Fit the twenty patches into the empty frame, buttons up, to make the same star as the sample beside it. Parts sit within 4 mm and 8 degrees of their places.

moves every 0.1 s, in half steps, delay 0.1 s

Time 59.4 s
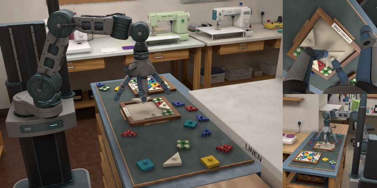C523 R498619524500600499477501597021t500481658i607500651m500521658r393500651e426543525

R504508555
R502506531500498500500
R500502513500498500500
R500500503
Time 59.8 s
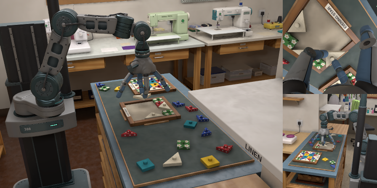C523 R499620535500600499474500597021t500481658i607500651m500521658r393500651e428543530

hold
hold
hold
R501504498
R502508497
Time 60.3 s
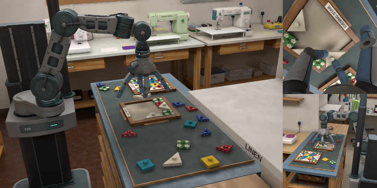C523 R499620535500600500474500596021t500481658i607500651m500521658r393500651e428544530

R502512497
R502512497501498498500
R501512498
R500510500
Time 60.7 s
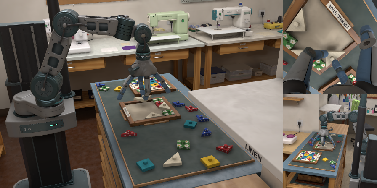C523 R500622534500600500473500596021t500481658i607500651m500521658r393500651e429544529

R499510502
R500512500
R500512500
R499510502
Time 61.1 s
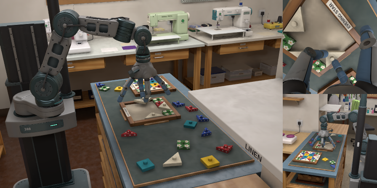C523 R500625534500600500473500596021t500481658i607500651m500521658r393500651e429544529

R499510504
R499508504
R501506506
hold
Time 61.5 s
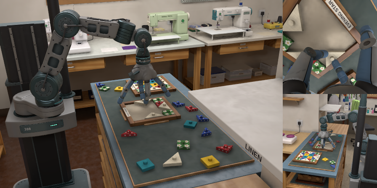C523 R500627535500600500473500596021t500481658i607500651m500521658r393500651e430544529

R500502503t500505498m500493497
R500502500t500502499m500498499
Rt500499500m500501500
Rt500497500m500503500
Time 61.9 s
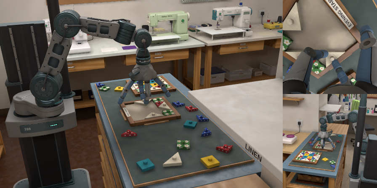C523 R500628535500600500473500596021t500481658i607500651m500521658r393500651e430544530

Rt500497500m500503500
Rt500497500i502500499m500502500r498500499
Ri509500494m500500499r491500494
Ri512500491m500499500r488500491
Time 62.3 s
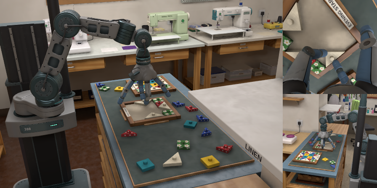C523 R500628535500600500473500596028t500477658i608500650m500524658r391500650e430544530

Ri512500491m500499500r488500491
Ri509500493r491500493
Rt500501500i506500495
Rr497500497
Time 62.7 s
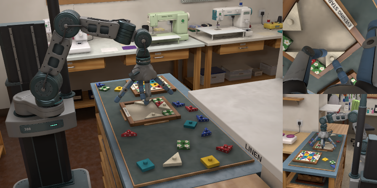C523 R500628535500600500473500596027t500477658i621500641m500523658r379500641e430544530

R500496500
R500488500
R494480505500502500500
R483472517500508500500
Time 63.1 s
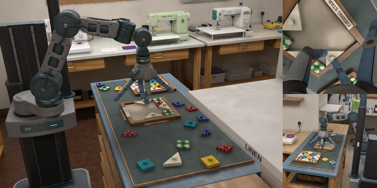C523 R500626535500600500473500596026t500478658i624500638m500523658r376500638e430544530

R468470533499514502500t500497500m500502500
R452472552499522502500
R437478565500528500500
R429484572500530500500
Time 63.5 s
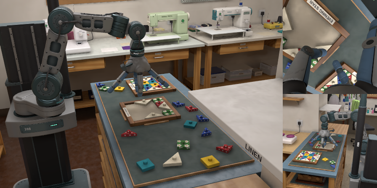C523 R492620543500600500485500599030t500475658i624500638m500524658r376500638e424542532

R428490574500530500500
R428496574502532501500
R428500574502532501500
R427500575500532503500
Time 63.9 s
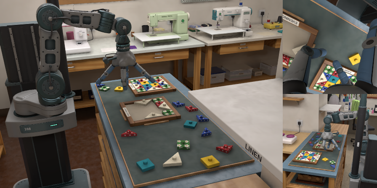C523 R477619559501600500508500600031t500475658i624500638m500525658r376500638e412538534

R428502576500530503500
R427504575500530503500
R429508572502530501500
R434510568502530501500
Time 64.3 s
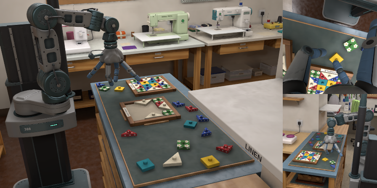C523 R464619572500600499527500596031t500475658i624500638m500525658r376500638e405538534

R446512557502524501500
R459510542502516501500
R477506525502510501500
R490502510
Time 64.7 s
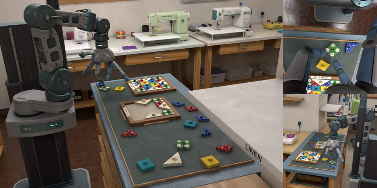C523 R452621585501600500545500589031t500475658i624500638m500525658r376500638e403538535

hold
hold
R500512500
R497522500
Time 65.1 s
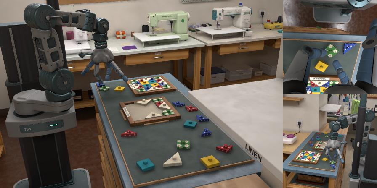C523 R451622586500600500546500589031t500475658i624500638m500525658r376500638e403538535

R497526500
R498522499500498500500
R500520500
R500516500
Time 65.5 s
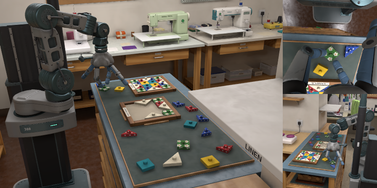C523 R451626586500600500545500589031t500475658i624500638m500525658r376500638e404538536

R500512500
R500508500t500506500m500495500
hold
R500502500t500506500m500494500
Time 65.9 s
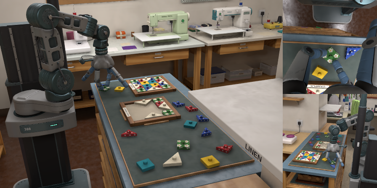C523 R451629586500600500545500589026t500478658i624500638m500523658r376500638e405538537

Rt500506500m500494500
R500504500t500506500m500499500
Rt500504498m500495498
Rt500505497i497500503m500492496r503500503
Ri494500505r506500505
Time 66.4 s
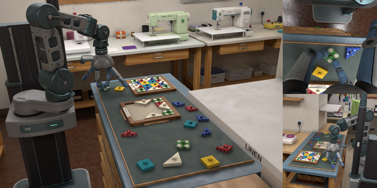C523 R451629586500600500545500589021t500482659i624500638m500522659r376500638e405538537

Rt500505497i493500506r507500506
Ri494500505r506500505
R498500499i493500505r507500505
R498492499
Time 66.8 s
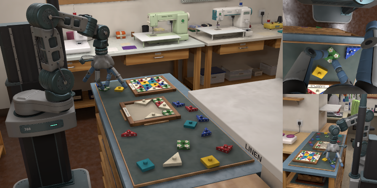C523 R451629586500600500545500589021t500481658i617500644m500521658r383500644e405538537

R503480492500504500500
R511466481500508500500i495500503r505500503
R524460461499516502500i495500503r505500503
R537458440499526502500
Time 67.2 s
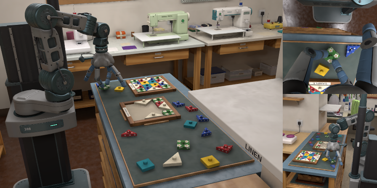C523 R452625584500600500547500588021t500481658i611500648m500521658r389500648e403538535

R546464424500532500500
R549476417500534500500
R550488415498534499500
R552496416498534499500
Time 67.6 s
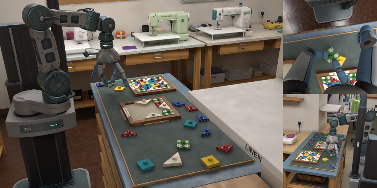C523 R460618569499600501565500576021t500481658i608500650m500521658r392500650e401538532

R550500415498536499500
R550500415498536499500
R550500415498536499500
R550504415498534499500
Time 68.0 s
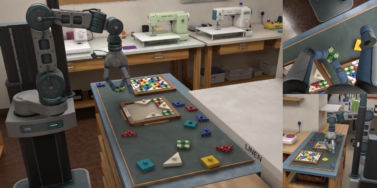C523 R471618552499600500582500557021t500481658i608500650m500521658r392500650e404538531

R548508418498534499500
R546510424498532499500
R538510439500526497500
R528508456500518497500
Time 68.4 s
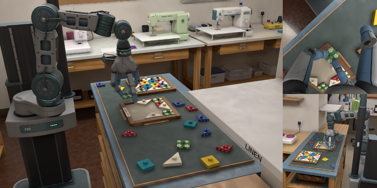C523 R481619535499600500593501536021t500481658i608500650m500521658r392500650e411538529

R516504475500510500500
R506502489500504500500
R501500498498502499500
hold
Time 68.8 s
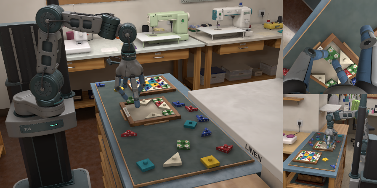C523 R485620528499600500596501527021t500481658i608500650m500521658r392500650e415539528

hold
hold
hold
R499502502
R499506502
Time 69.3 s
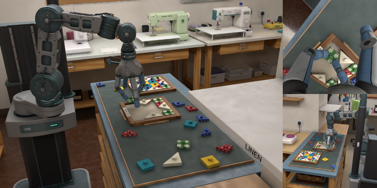C523 R485620528500600500596500527021t500481658i608500650m500521658r392500650e415539528

R499510504
R499512504
R499512504
R499512502
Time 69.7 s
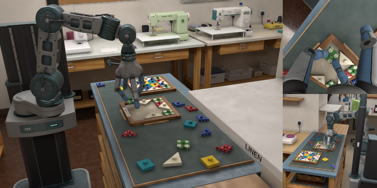C523 R485622529500600500596500527021t500481658i608500650m500521658r392500650e415539528

R500510500
R500510500
R500512500
R497512500
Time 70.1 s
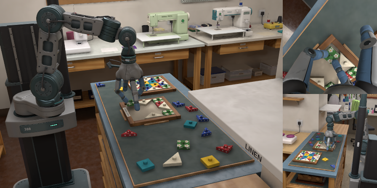C523 R485624529500600500596500527021t500481658i608500650m500521658r392500650e416539528

R496510502
R494508505
R492506507
R492504507
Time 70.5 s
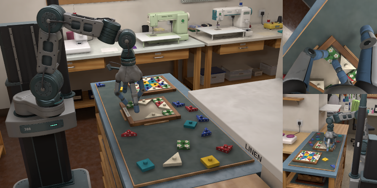C523 R485627530500600500596500527021t500481658i608500650m500521658r392500650e416539528

R495504504
hold
Rt500502499i504500497m500494497r496500497
Rt500498499i511500492m500498498r489500493
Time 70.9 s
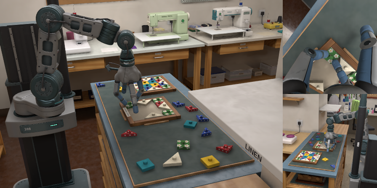C523 R484627531500600500596500527021t500481657i608500650m500521658r392500650e415539528

Rt500496500i516500488m500501499r484500489
Rt500496500
Rr493500494
hold
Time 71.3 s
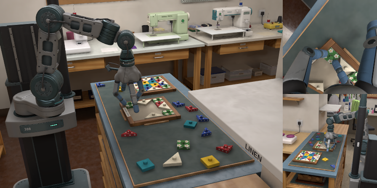C523 R484628531500600500596500527025t500478657i621500640m500522658r379500641e415539528

hold
R500492500
R499482502
R491474516
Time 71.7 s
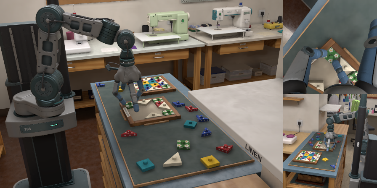C523 R483627530500600500596500527026t500477657i624500638m500522658r376500638e415539528

R481472533t500498500m500503500
R466472559
R453474580m500502500e458494523
R445482594
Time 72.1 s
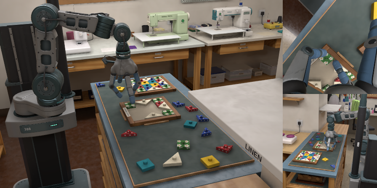C523 R478621539500600499596500527030t500476657i624500638m500525658r376500638e410538530

R443488597502498501500
R443494597
R443498597
R442500599
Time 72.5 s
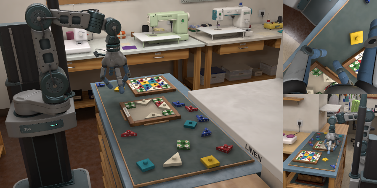C523 R468619557501600500596500527031t500475657i624500638m500525658r376500638e401538534

R442502599502498501500
R442504599
R445506598502498501500
R447510592
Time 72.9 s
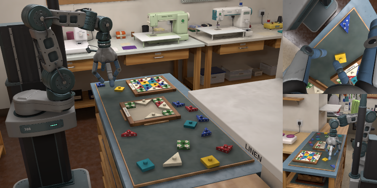C523 R456619578501600500596500528031t500475657i624500638m500525658r376500638e399538535

R451512583502498501500
R464510563
R477508541500498500500
R489504519
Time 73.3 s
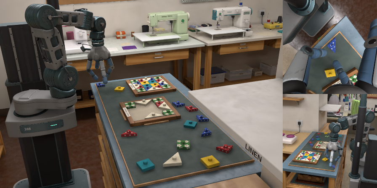C523 R446621596500600500596500529031t500475657i624500638m500525658r376500638e402539540

hold
R500500500502500501500
hold
hold
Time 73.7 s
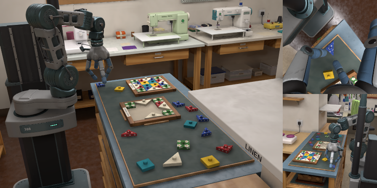C523 R445622597500600500596500529031t500475657i624500638m500525658r376500638e403539541

hold
R500510500500498500500
R499520502
R499526502
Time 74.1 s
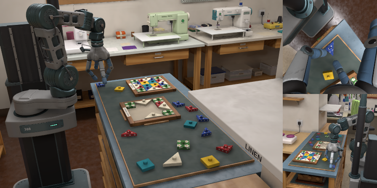C523 R445623597500600500595500530031t500475657i624500638m500525658r376500638e403538541

R500524500
R500520500
R498516499
R500510500
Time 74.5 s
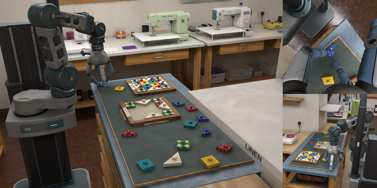C523 R445628597500600500595500530031t500475657i624500638m500525658r376500638e404538543

R500506500t500504500m500495500
R500504500
R498504499t500504500m500495500
R500504500t500504500m500495500
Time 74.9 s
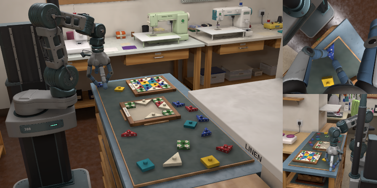C523 R445629597500600500595500530023t500479657i624500638m500521658r376500638e404538543

R500502500t500504500m500495500
Rt500500501m500499499
Rt500503498i498500502m500494497r501500501
R500504500i494500505m500493496r504500504
Ri493500506r506500505
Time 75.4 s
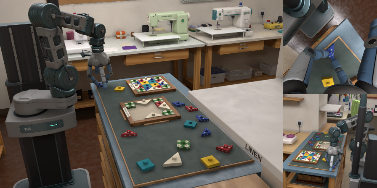C523 R445629597500600500595500530021t500480658i624500638m500520658r376500638e404538543

Ri493500505r506500505
R498498499i493500505r505500504
R498490499i493500505r507500505
R504476495500496500500
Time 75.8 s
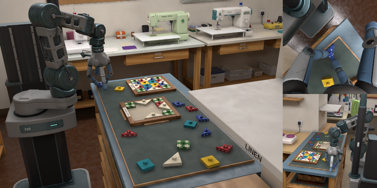C523 R445629597500600500595500530021t500480657i615500645m500520658r383500644e404538543

R514466488500490500500i495500504r506500504
R529460474500482500500i495500503r506500504
R543456459500472500500
R550462450500464500500
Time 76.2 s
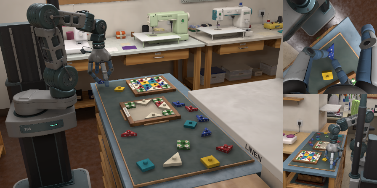C523 R448623595500600500593500537021t500480657i609500650m500520658r390500649e403538541

R556474444500462500500
R559486444500460500500
R559494444498460499500
R556498444498460499500
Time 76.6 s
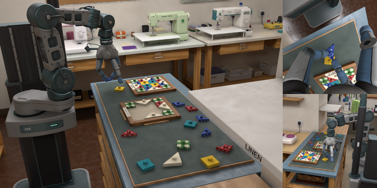C523 R459617584499600501580500560021t500480657i607500651m500519658r392500651e404538539

R556500444498460499500
R559500444500460500500
R558500446500460500500
R556500444500460497500
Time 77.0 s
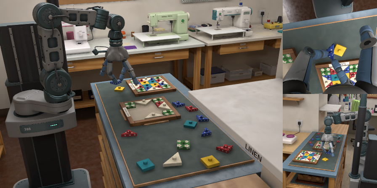C523 R471617572499600500559500581021t500480657i607500651m500519658r392500651e409538539

R556500444500460497500
R557500443500460497500
R559500444498460499500
R559500444498460499500
